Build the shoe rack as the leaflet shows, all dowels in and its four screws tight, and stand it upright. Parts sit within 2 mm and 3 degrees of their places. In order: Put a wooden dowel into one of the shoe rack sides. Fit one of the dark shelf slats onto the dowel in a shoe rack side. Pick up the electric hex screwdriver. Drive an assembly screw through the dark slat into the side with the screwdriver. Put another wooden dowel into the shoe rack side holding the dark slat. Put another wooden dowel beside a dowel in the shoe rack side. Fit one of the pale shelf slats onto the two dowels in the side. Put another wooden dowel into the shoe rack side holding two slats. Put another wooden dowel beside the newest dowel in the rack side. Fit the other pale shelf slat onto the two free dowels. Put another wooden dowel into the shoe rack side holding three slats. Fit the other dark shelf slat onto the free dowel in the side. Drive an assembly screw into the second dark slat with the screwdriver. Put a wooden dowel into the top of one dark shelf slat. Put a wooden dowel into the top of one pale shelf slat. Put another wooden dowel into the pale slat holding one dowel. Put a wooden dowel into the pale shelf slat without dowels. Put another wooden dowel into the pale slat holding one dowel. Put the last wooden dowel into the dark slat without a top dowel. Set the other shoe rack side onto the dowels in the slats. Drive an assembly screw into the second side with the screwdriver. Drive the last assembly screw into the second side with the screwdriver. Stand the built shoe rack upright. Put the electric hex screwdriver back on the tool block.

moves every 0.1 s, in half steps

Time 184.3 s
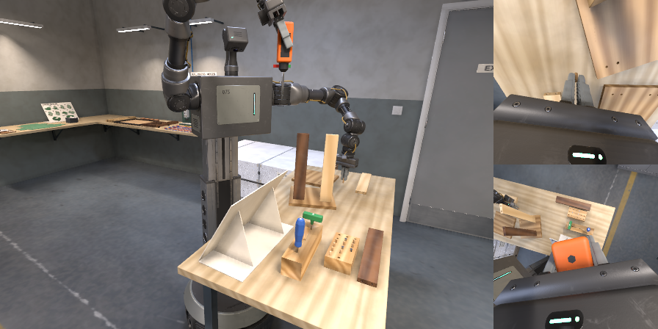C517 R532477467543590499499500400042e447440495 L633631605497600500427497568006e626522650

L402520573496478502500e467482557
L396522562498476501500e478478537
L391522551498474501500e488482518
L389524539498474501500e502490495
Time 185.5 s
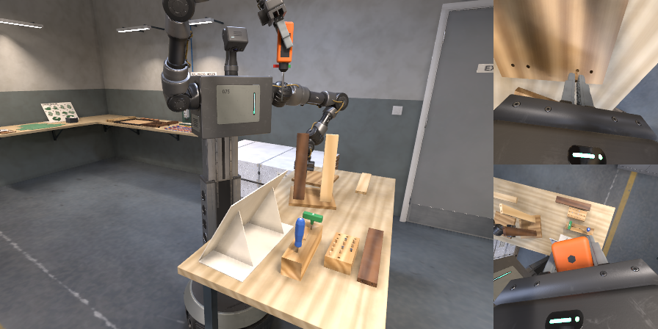C517 R532477467543590499499500400042e447439495 L583644623499600500405499531006e627529646

hold
hold
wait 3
L502500499
hold
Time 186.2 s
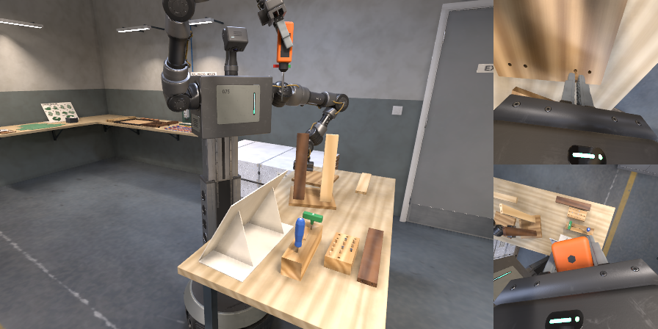C517 R532477467543590499499500400042e447439495 L582644623499600500405499530006e627530645

hold
hold
L498506501499500498500
L498510501
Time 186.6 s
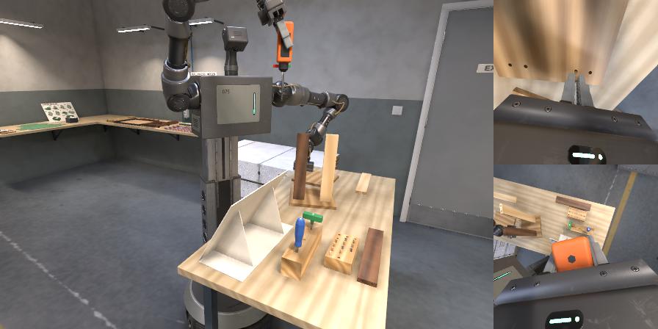C517 R532477467543590499499500400042e447439495 L582645623500600500405500530006e627530645

L499512503
L499512503
L500514500
L500516500e497514499
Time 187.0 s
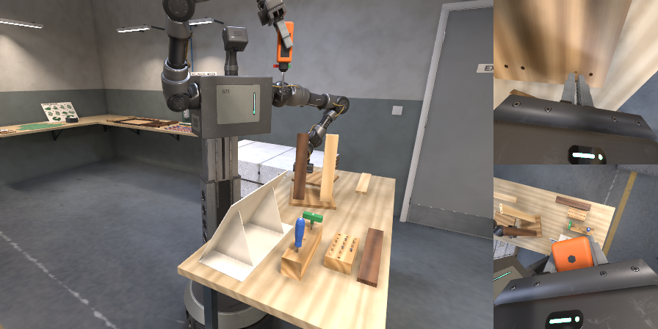C517 R532477467543590499499500400042e447439495 L582647623500600500405500530006e628533643

L500514500
L499510503
L500506500
L500506500
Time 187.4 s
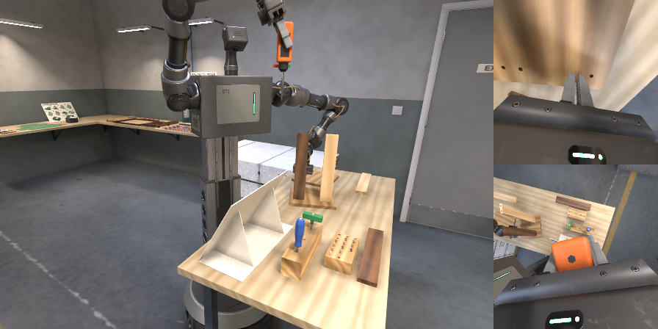C517 R531477467543590499499500400042e447439495 L582649624500600499405500530006e627534643

hold
hold
hold
hold
L501510502
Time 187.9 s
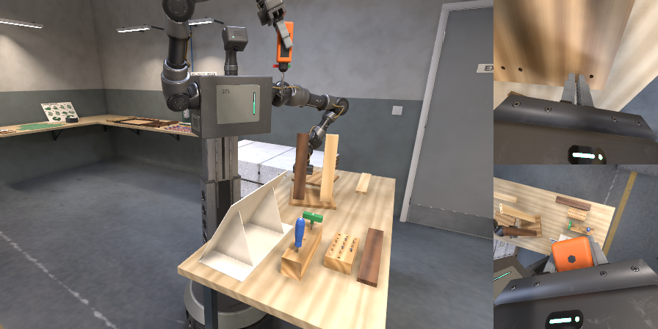C517 R531477467543590499499500400042e447439495 L582650623500600500405500530006e627534643

L501516502
L501520502
L501520502
L501518502
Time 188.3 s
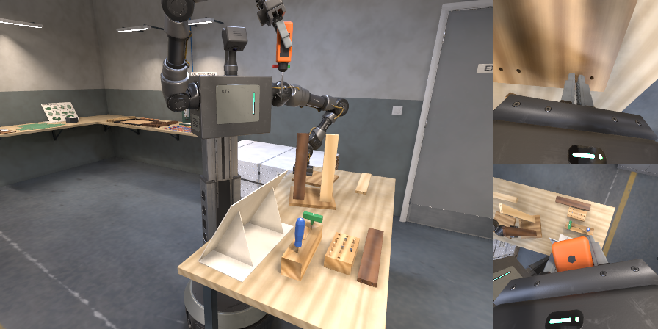C517 R531477467543590499499500400042e447439495 L582651623500600500405500530006e627536642

hold
hold
L500510500
hold
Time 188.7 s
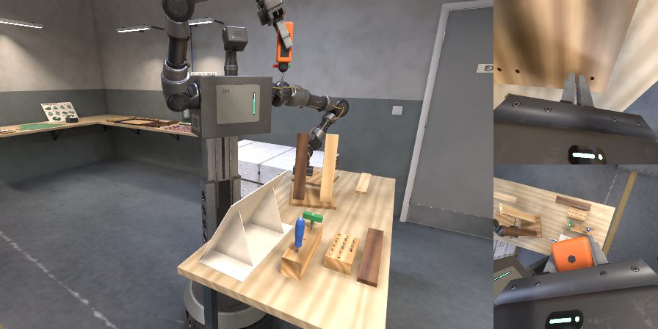C517 R531477467543590499499500400042e447439495 L582652623500600500405500530006e627536642

L500508500
L501504502
L501502502500500500511
hold
hold
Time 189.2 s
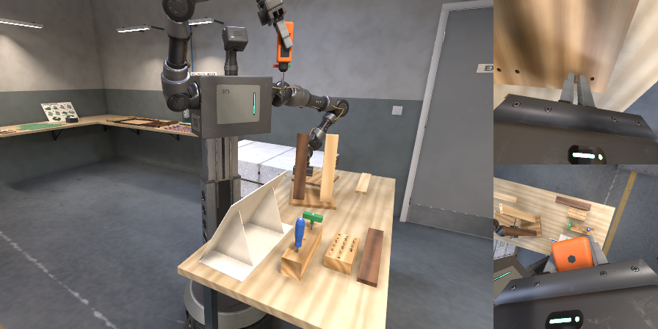C517 R531477467543590499499500400042e447439495 L582652624500600500405500530016e627537642

hold
L498494501
L497486499
L502472499500498500504
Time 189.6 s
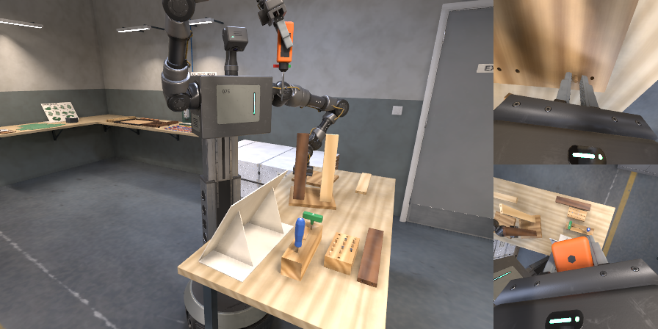C517 R532477467543590499499500400042e447439495 L582651624500600500405500530017e627536642

L508458499499498503500
L527460498499500509500
L556480494501500517500
L585498491504500524500
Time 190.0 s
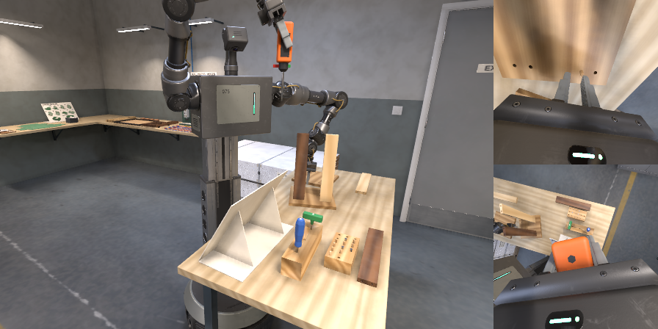C517 R531477467543590499499500400042e447439495 L587645623495600499405495530021e627526648

L603504482503502529500
L608504469501506528500
L608504458499508524500
L600502444495512519500
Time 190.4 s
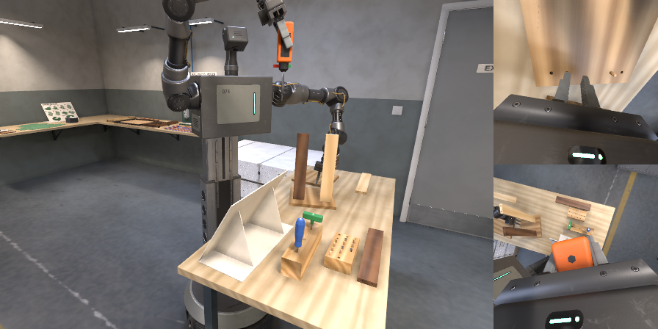C517 R532477467543590499499500400042e447439495 L608646617476597501408478533021e627523647

L597500430493516516500
L588498419493522509500
L579496407491524504500
L569496400491526499500
